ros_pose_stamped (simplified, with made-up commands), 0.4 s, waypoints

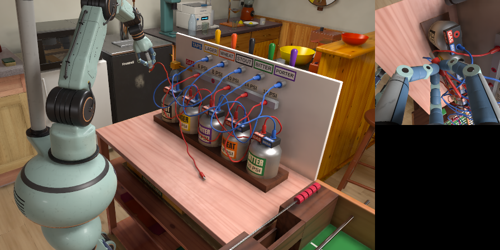R 524 344 345, 33 -9 -94, 61 -74 28, 5, tips 0 -5 141, 12 5 145, -13 2 144. Base. Camera -334 -948 844, 57 67 -47, 77 -64 3
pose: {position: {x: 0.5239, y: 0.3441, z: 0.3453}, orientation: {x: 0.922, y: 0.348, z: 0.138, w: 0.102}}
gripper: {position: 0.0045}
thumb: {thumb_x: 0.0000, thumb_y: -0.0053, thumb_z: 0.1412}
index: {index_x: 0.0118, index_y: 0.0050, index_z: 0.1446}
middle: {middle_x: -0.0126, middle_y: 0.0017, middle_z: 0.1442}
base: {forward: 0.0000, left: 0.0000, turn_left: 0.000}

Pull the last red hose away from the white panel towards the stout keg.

pose: {position: {x: 0.6016, y: 0.3414, z: 0.3222}, orientation: {x: 0.864, y: 0.426, z: 0.156, w: 0.220}}
gripper: {position: 0.0000}
thumb: {thumb_x: 0.0000, thumb_y: -0.0021, thumb_z: 0.1398}
index: {index_x: -0.0033, index_y: -0.0025, index_z: 0.1355}
middle: {middle_x: 0.0037, middle_y: -0.0016, middle_z: 0.1354}
